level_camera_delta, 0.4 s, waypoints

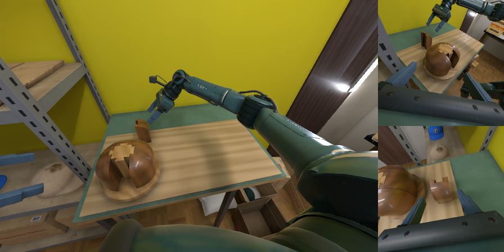R -171 362 500, -69 70 -16, -22 0 97, 74. L -360 284 171, 59 50 64, 74 0 -67, 110. Base. Head -22 40. Camera 513, 0 65 76, 100 0 0

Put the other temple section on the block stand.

R471541491501502498500 B500500500 E500500
